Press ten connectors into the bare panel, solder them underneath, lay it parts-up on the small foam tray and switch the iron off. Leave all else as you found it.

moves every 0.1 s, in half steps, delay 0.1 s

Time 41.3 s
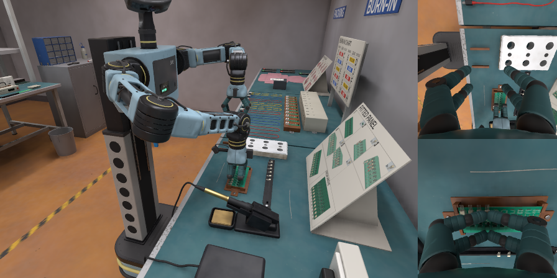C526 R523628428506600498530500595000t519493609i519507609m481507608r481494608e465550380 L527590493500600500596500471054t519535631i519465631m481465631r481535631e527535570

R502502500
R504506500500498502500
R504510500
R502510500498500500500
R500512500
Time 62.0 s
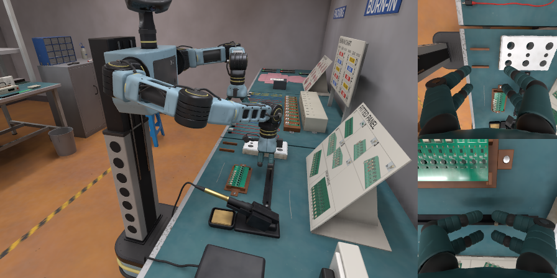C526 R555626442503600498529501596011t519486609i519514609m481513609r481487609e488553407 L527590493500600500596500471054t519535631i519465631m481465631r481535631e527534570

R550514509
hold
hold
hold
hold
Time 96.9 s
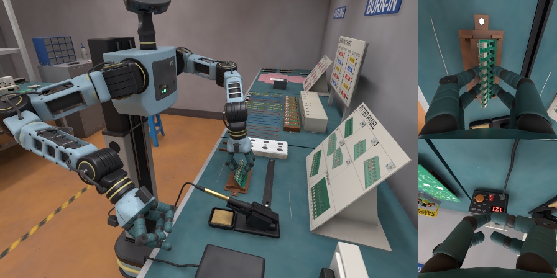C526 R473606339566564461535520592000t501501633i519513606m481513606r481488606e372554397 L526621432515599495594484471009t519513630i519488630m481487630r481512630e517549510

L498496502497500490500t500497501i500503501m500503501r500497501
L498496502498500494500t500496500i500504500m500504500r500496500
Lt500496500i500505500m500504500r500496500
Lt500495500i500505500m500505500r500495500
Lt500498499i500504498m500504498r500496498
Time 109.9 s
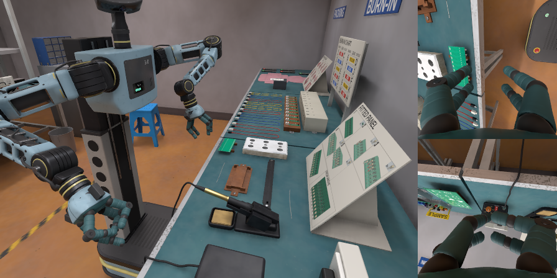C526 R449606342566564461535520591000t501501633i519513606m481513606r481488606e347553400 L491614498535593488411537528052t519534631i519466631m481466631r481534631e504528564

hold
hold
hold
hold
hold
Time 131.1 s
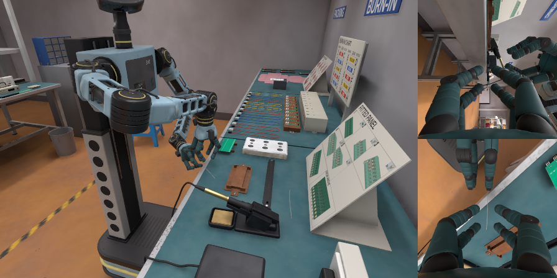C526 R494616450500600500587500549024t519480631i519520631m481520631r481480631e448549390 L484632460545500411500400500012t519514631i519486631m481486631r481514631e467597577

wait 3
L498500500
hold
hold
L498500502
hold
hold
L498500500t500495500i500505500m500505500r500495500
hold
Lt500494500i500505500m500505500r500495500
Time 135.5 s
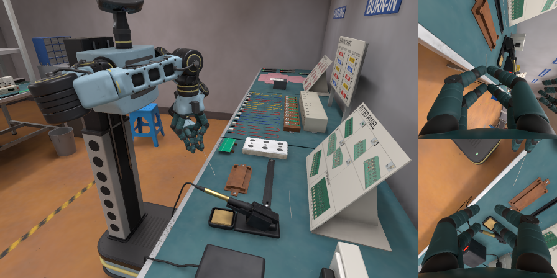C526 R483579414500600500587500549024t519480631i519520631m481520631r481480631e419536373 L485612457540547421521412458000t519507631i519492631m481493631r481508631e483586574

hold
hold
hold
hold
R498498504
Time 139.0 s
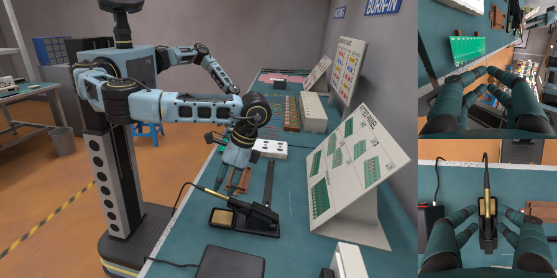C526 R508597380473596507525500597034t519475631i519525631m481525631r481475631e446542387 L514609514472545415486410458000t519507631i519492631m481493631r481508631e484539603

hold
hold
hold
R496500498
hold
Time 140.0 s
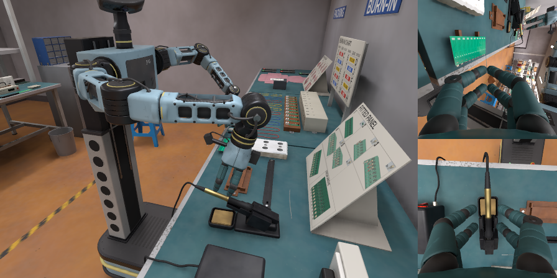C526 R507600380474596506524500597034t519475631i519525631m481525631r481475631e445543386 L514609514472545415486411458000t519507631i519492631m481493631r481508631e484539603

R488540505
R490530503
R490524501
R494514502
hold
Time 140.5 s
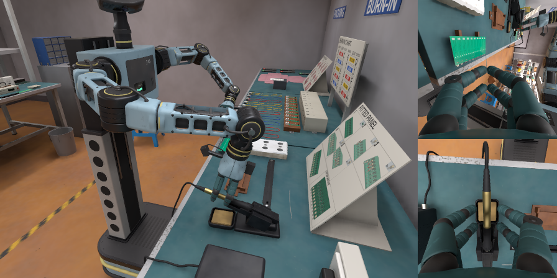C526 R505608381474596506523500597034t519475631i519525631m481525631r481475631e443546385 L514609514472545415486411458000t519507631i519492631m481493631r481508631e484539603

hold
Rt500506500i500495500m500495500r500505500
hold
Rt500506500m500495500
Rt500506500i500495500m500495500r500505500
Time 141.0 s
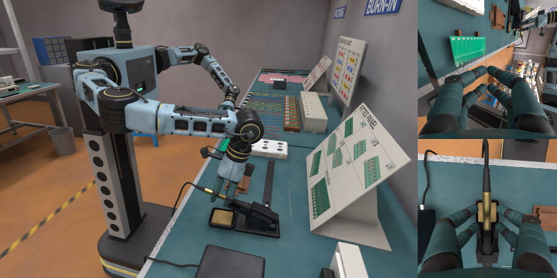C526 R505608381474596506523500597025t519480631i519521631m481521631r481479631e443547385 L514609514472545415486411458000t519507631i519492631m481493631r481508631e484539603

Rt500506500i500495500m500495500r500505500
Rt500506499m500495500
Rt500506499i500495500m500495500r500505500
Rt500506500i500496500m500495500r500505500
Rt500499500i500495500m500495500r500505500
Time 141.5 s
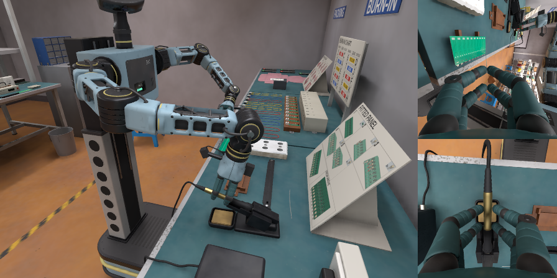C526 R505608381474596506523500597011t519488631i519515631m481515631r481484631e443546385 L514609514472545415486411458000t519507631i519492631m481493631r481508631e484539603

Rt500499500i500501500m500499500r500505500
Rt500502499i500499499m500499499r500501499
Rt500513495i500485493m500485493r500515493
Rt500522489i500470483m500470483r500529483
Rt500527484i500461474m500461473r500537474
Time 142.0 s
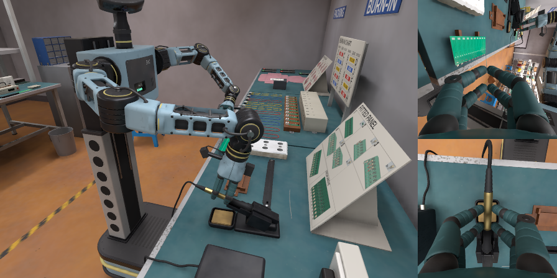C526 R505608381474596506523500597008t519489631i519514631m481513631r481488630e443547385 L514609514472545415486411458000t519507631i519492631m481493631r481508631e484539603

Rt500521489i500468482m500469482r500529483
Rt500518491i500472485m500472484r500525486
hold
hold
R494498502500500502500
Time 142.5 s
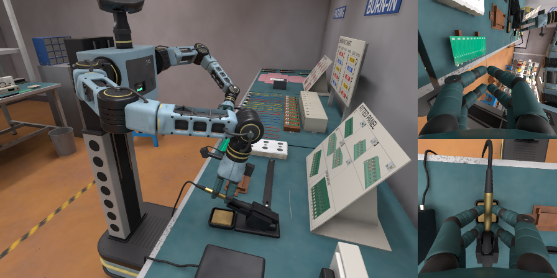C526 R505608381474596506522500597007t519490630i519513630m481512631r481489630e443547385 L514609514472545415486411458000t519507631i519492631m481493631r481508631e484539603

R490494501500500504500
R486490503500500506500
R482486503502500506500e498488498
R480482505502500508500
R478478505503500510500
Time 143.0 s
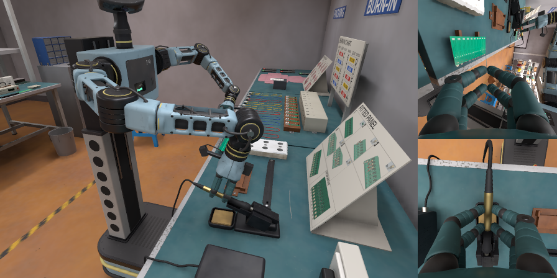C526 R503607382471595507522500597007t519490630i519513630m481512631r481489630e443545384 L514609514472545415486411458000t519507631i519492631m481493631r481508631e484540603

R476476507503502510500t500521489i500468481m500469481r500529483
R474476507503500510500t500523487i500465478m500466478r500532480
R472476506501500510500t500525485i500463474m500463474r500535476
R470478506502500508500r500535477
R470478506502500506500
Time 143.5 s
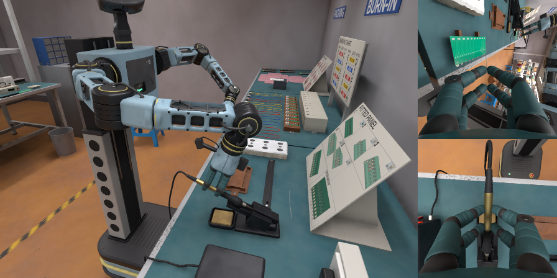C526 R498602383464593508523500597006t519490630i519513630m481512630r481489630e440543383 L514609514472545415486411458000t519507631i519492631m481493631r481508631e484540603

R470478506502500506500r500534477
R472476506502500506500
R474476507502500506500
R476474507502500506500
R478472505e492484494
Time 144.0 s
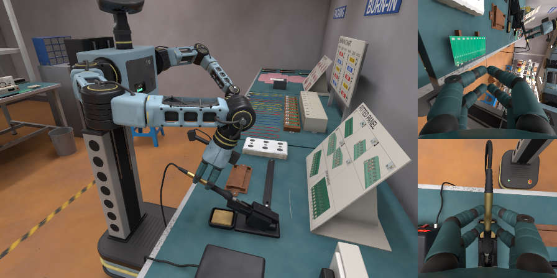C526 R492597384460591509523500597006t519490630i519513630m481512630r481489630e436542380 L514609514472545415486411458000t519507631i519492631m481493631r481508631e484540603

R480470505500500500500e486474495
R482466505500500496500
R488462503500500494500
R494462502498500494500
R498472500
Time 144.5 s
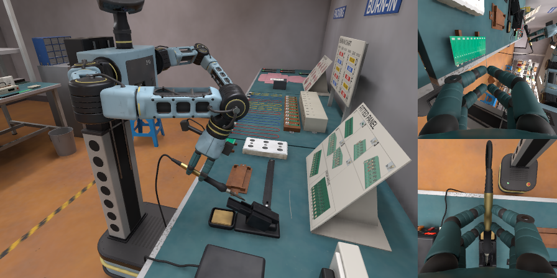C526 R488590385462592509523500597006t519490630i519513630m481512630r481489630e432537378 L514609514472545415486411458000t519507631i519492631m481493631r481508631e484540603

hold
hold
hold
hold
hold
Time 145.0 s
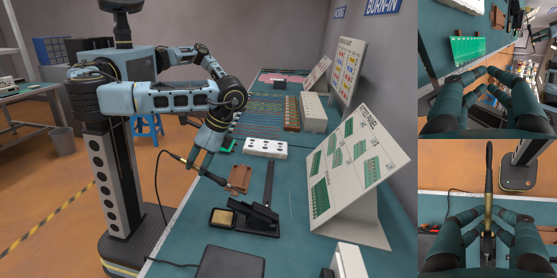C526 R488587385462592508522500597006t518490630i519513630m481512630r481489630e432537378 L514609514472545415486411458000t519507631i519492631m481493631r481508631e484540603

hold
hold
hold
hold
hold
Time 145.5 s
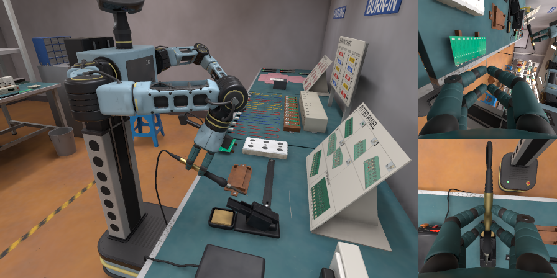C526 R488587385462592508522500597006t519490630i519513630m481512630r481489630e432537378 L514609514472545415486411458000t519507631i519492631m481493631r481508631e484540603

hold
R479500519
R458502540502500502500
R435504560502500504500
R422506574 Le500506502
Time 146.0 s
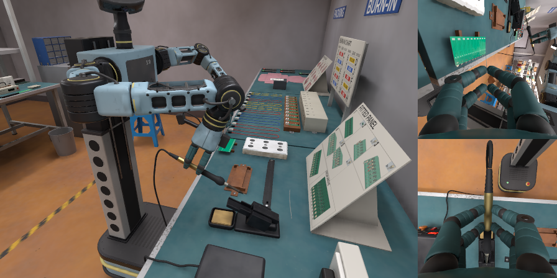C526 R484588389462592508522500597006t518490630i519513630m481512630r481489630e427538376 L514609514472545415486411458000t519507631i519492631m481493631r481508631e484540603

R425508590502500504500e459502486
R436510603e480496493 Le498512502
R460512614e510504503
R477516619i500462474r500534478e530508510 L500502502
R491518624e549510517
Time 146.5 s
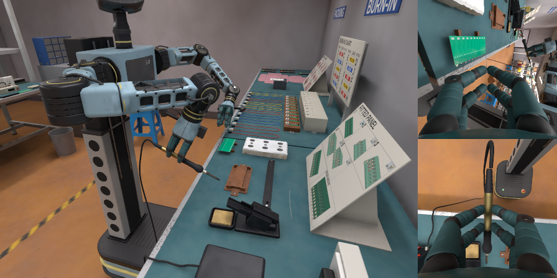C526 R471590411461592508522501598006t518490630i519513630m481512630r481489630e424539375 L514609514472545415486411458000t519507631i519492631m481493631r481508631e483541604

R495516624502500500500e559506523 Le498510500
R495516626502500498500e563506528 L496500500
R495516626e568508534
R495516626502500496500e572508542 Le496510502
R495518624e575508550 L498500500
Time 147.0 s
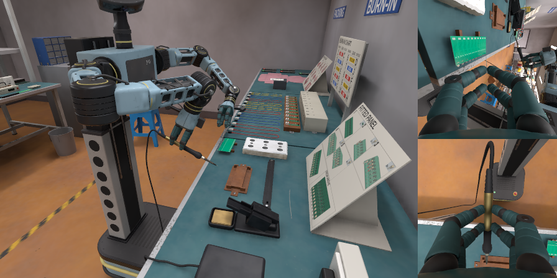C526 R470594438461592508521501598006t518490630i519513630m481512630r481489630e439540381 L514610514472545415486411458000t519507631i519492631m481493631r481508631e482543604

R495518624 L498502500
R493518624502500498500
R493516624
R495516624500500496500
R497518618
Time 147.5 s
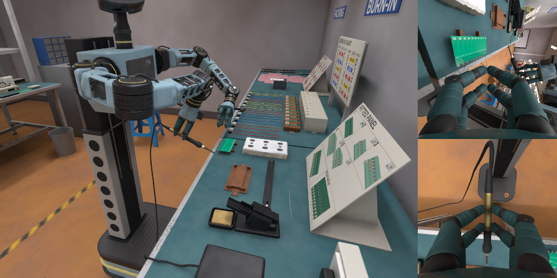C526 R470598465462592507521501598006t518490630i519513630m481512630r481489630e455543396 L514610514472545415486411458000t519507631i519492631m481493631r481508631e482544604

R500522606e554512581
R505526586e540514570 L498500498
R510530567e529512556
R515534549 L496500498
R518534537502500496500
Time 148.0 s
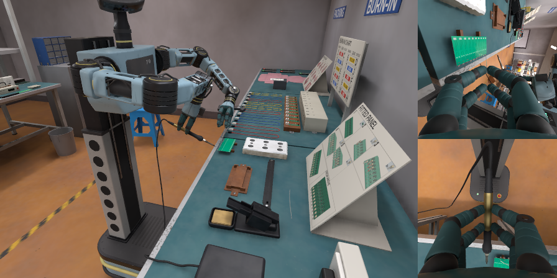C526 R471604486463593507521501598006t518490630i519513630m481512630r481489630e465546412 L514610514472545415486411458000t519507631i519492631m481493631r481508631e482544604

R513522523
R503510510
hold
hold
Rr500533479
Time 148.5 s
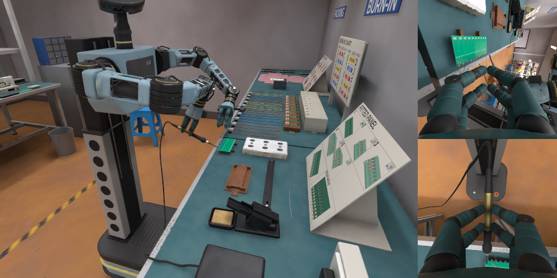C526 R473608490464593507521500598006t518490630i519513630m481512630r481489630e466547415 L514610514472545415486411458000t519507631i519492631m481493631r481508631e482544604

hold
hold
L498498498
L496498496
hold
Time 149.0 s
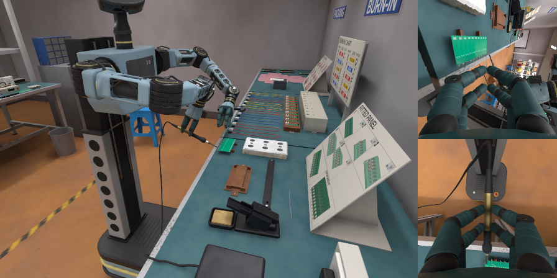C526 R473608490464593507521500598006t518490630i519513630m481512630r481489630e466547415 L514610514472545415486411458000t519507631i519492631m481493631r481508631e482544604

hold
hold
hold
hold
hold
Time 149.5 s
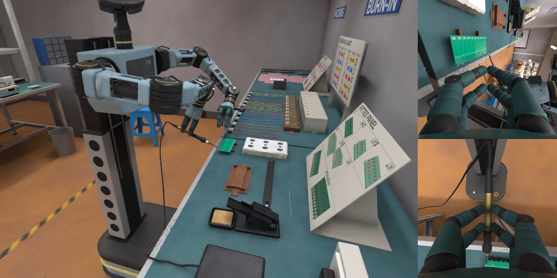C526 R473608490464593507521500598006t518490630i519513630m481512630r481489630e466547415 L514610513472545415486411458000t519507631i519492631m481493631r481508631e482544604

hold
R498500500
R500504502
R500508502
R500510502
R498510502
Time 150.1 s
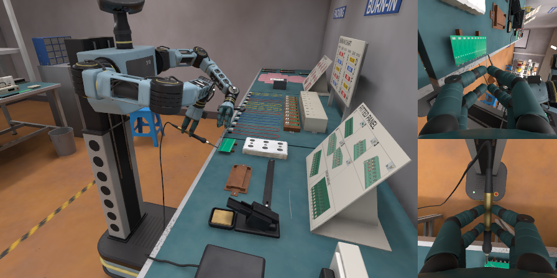C526 R474609490464593507521500598006t518490630i519513630m481512630r481489630e466548415 L514610513472545415486411458000t519507631i519492631m481493631r481508631e482544604

R496508502
R496506500 L498498496
L496500492
L495500488
R498500498 L495500486
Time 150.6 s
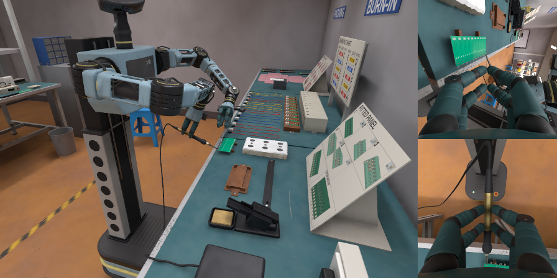C526 R474611491464593507521500598006t518490630i519513630m481512630r481489630e466548416 L513611512472545415486411458000t519507631i519492631m481493631r481508631e483544604

L495500486
L497500490
L496500492
L496502498
L498504500
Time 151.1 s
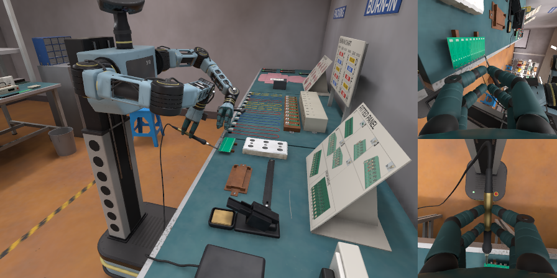C526 R474611491464593507521500598006t518490630i519513630m481512630r481489630e466548416 L513611510472545415486411458000t519507631i519492631m481493631r481508631e483544603

L500506504
L500506504
hold
L498502500
hold
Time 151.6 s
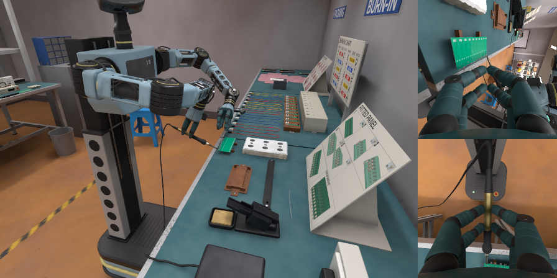C526 R474611491464593507521500598006t518490630i519513630m481512630r481489630e466548416 L513612511472545415486411458000t519507631i519492631m481493631r481508631e484545603

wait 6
Ri500462473m500463473r500532480
hold
hold
hold
hold
hold
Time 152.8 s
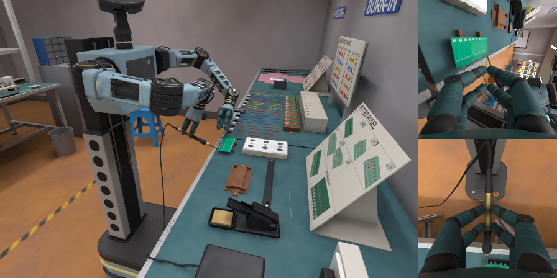C526 R474611491464593507521500598006t518490630i519513630m481512630r481489630e466548416 L513612511472545415486411458000t519507631i519492631m481493631r481508631e484545603

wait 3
L496494498
L496490498
R498494500 L498490498
R498490500 L500492502
R500490502 L502496508
R500494504 L503496514
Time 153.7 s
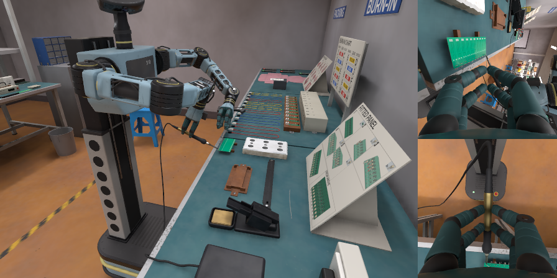C526 R474610491464593507521500598006t518490630i519513630m481512630r481489630e466548416 L514611512472545415486411458000t519507631i519492631m481493631r481508631e483544603

R502494508 L503496516
R501494512 L503496516
R501494512 L501498512
R500496508 L500498508
R500498504
